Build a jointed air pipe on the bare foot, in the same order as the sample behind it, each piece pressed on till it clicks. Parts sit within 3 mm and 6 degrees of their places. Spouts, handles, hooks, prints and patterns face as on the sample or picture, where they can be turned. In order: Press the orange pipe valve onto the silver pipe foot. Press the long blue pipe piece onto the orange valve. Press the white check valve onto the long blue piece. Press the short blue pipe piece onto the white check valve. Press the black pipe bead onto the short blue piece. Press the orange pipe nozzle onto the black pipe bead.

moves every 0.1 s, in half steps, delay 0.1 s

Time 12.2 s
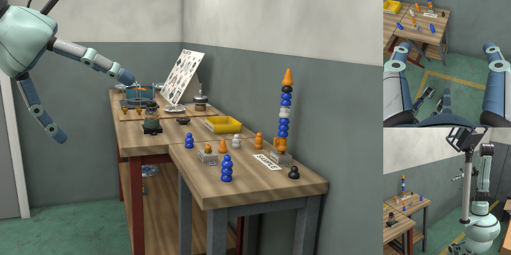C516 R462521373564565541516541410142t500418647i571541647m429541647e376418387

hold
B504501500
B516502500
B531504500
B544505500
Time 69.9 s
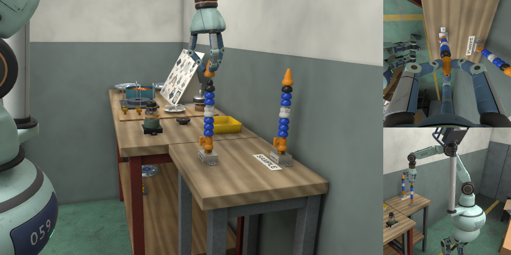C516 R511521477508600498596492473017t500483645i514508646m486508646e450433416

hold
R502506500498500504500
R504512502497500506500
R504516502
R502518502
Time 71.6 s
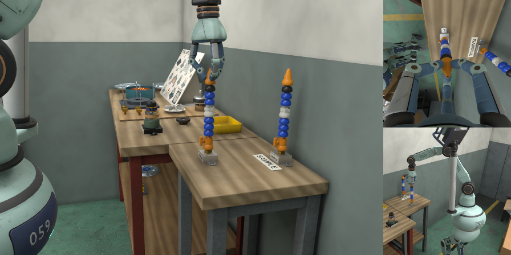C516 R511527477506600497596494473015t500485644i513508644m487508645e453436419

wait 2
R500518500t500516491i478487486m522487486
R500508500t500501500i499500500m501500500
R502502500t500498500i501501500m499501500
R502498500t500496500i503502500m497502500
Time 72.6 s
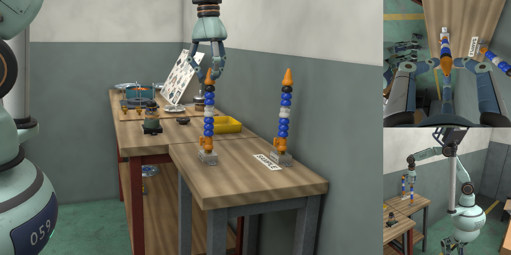C516 R512526477505600496596494473053t500464646i529517646m470517646e453436418

R498474500i508505500m492505500
R496460500
R494446499
R489436495
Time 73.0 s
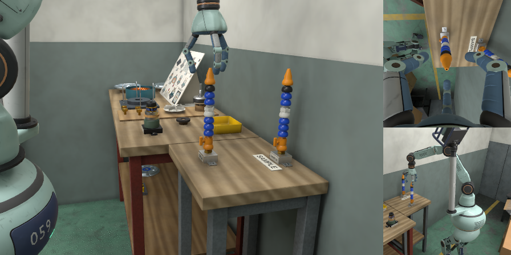C516 R511520477505600497596494474080t500451646i541524646m458524647e451434417

R483438490
R478446484
R476460482
R478470484
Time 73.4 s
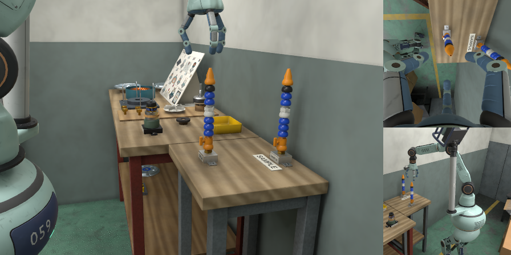C516 R507507474505600497596494474081t500451646i541524646m458524647e446430412

R485482489
R491490493
R496496496
hold
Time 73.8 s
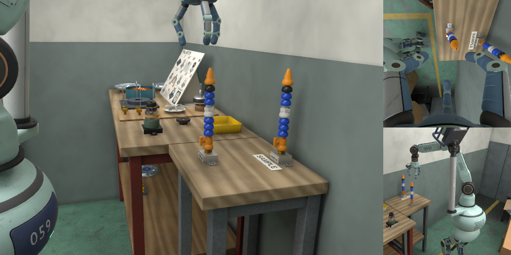C516 R504503472505600497596494474081t500451646i541524646m458524647e444428410

hold
hold
hold
hold
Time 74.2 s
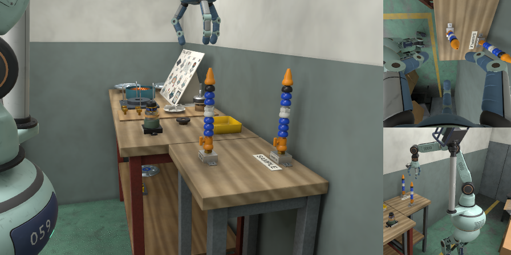C516 R504503472505600497596494474081t500451646i541524646m458524647e444428410

hold
hold
hold
hold
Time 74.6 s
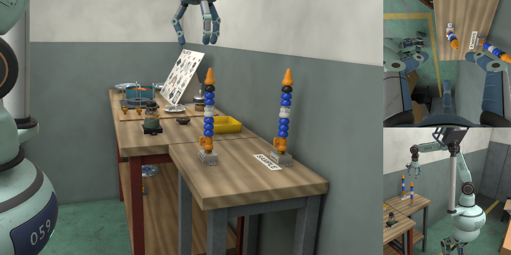C516 R504503472505600497596494474081t500451646i541524646m458524647e444428410

done
